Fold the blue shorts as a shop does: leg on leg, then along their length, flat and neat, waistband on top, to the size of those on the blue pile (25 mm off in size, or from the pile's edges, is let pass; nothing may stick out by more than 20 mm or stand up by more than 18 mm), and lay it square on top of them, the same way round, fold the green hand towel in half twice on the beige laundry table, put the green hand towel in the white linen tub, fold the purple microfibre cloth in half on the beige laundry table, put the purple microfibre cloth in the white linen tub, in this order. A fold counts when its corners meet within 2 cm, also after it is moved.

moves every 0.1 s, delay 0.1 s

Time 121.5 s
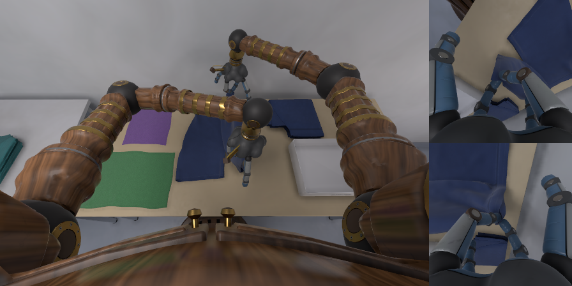C562 R527678427500600500567500574000t500489673i615500677m501509672r384500677e593592347 L529661320500600500400500499000t500508676i615500677m499490676r384500677e429605346

L500496499e499492503
Le498498501
hold
R499498499
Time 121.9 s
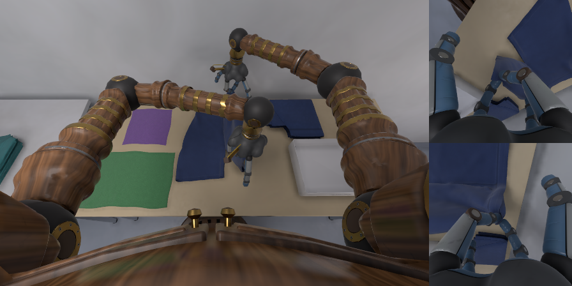C562 R527678427500600500567500574000t500489673i615500677m501509672r384500677e593591347 L529661320500600500400500499000t500508676i615500677m499490676r384500677e430601348

hold
hold
L498499498
L497499498
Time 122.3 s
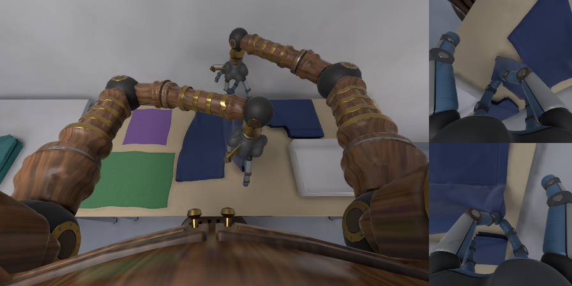C562 R527677427500600500567500574000t500489673i615500677m501509672r384500677e593591347 L529661320500600500400500499000t500508676i615500677m499490676r384500677e430601348

hold
hold
hold
hold
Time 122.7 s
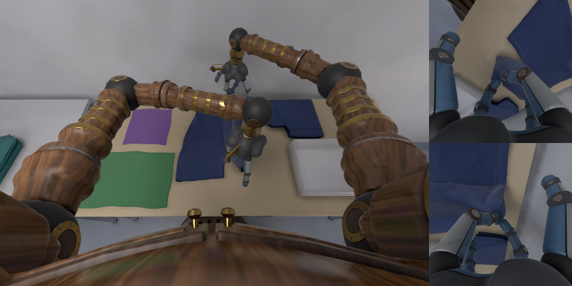C562 R527677427500600500567500574000t500489673i615500677m501509672r384500677e593591347 L528661320500600500400500499000t500508676i615500677m499490676r384500677e429601348

hold
hold
hold
hold
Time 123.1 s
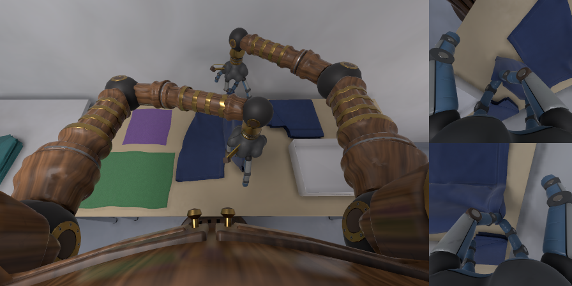C562 R527677427500600500567500574000t500489673i615500677m501509672r384500677e593591347 L528661320500600500400500499000t500508676i615500677m499490676r384500677e429601348

hold
hold
hold
hold
hold
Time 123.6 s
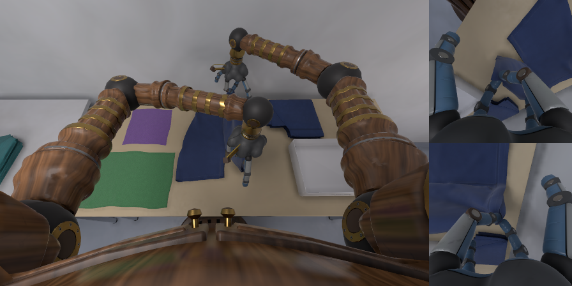C562 R527677427500600500567500574000t500489673i615500677m501509672r384500677e593591347 L528661320500600500400500499000t500508676i615500677m499490676r384500677e429601348

hold
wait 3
R496499499 L495501498
R493499499 L491502498500499500500
R491500498 L487503498500498500500
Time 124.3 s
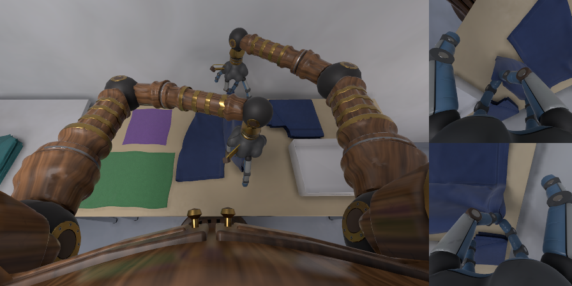C562 R527678427500600500567500574000t500489673i615500677m501509672r384500677e593591347 L528661320500600500400500499000t500508676i615500677m499490676r384500677e428601348

R490500498e488499504 L485503499
R488501498e487499504 L483504498500498500500
R486501498e485501504 L482505498500498500500
R486502498e484503504 L480507498500498500500
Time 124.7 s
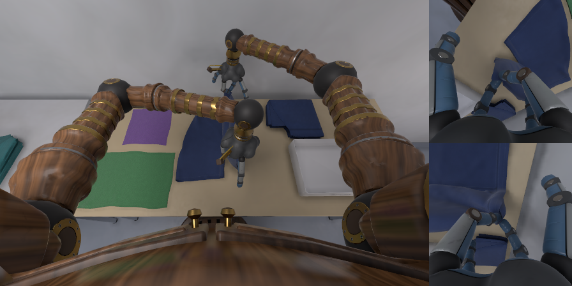C562 R523678427500600500567500574000t500489673i615500677m501509672r384500677e590591348 L522663320500600500400500496000t500508676i615500677m500490676r384500677e422603346

R486503498500500500500e484502504 L478508498500498500500
R484504497 L477509498500497500500
R484504498 L477510497500497500500
R484505498 L476511497500497501500
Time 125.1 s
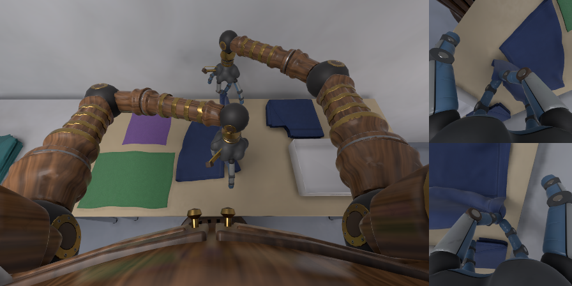C562 R516680427500600499567501575000t500489673i615500677m501509672r384500677e585592350 L513666320501600500400501493000t500508676i615500677m500490676r384500677e412605343

R483507497 L476513497500497501500
R484508497 L476514498500497500500e472503487
R484509498 L476515498500496500500e471503486
R484511498 L475517498500496500500e472503485
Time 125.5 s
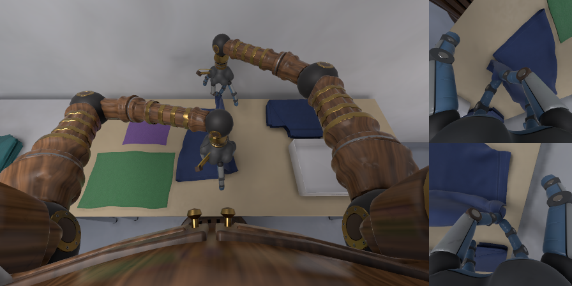C562 R509683426500600499567501574000t500489673i615500677m501509672r384500677e579594350 L502672319500600500401500488000t500508676i615500677m500490676r384500677e400608338

R484513497 L476518498500496500500
R486513498 L476518498500496501500
R488513498 L478518497500497501500
R489514498 L479519497500497500500
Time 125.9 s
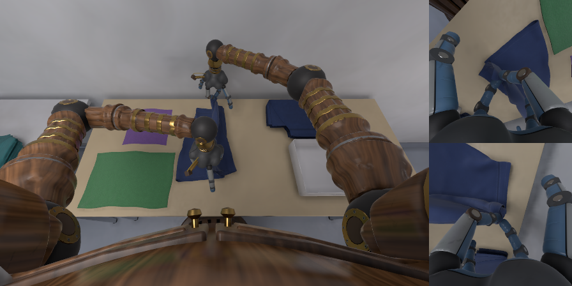C562 R503689426500600499567501574000t500489673i615500677m501509672r384500677e572597351 L492681319500600500402500482000t500508676i615500677m500490676r384500677e389610331

R490515498 L480520498500497500500
R491515497e482506499 L481521498500497500500
R492516497e482505499 L482521498500497500500
R493515498 L484520498500497501500
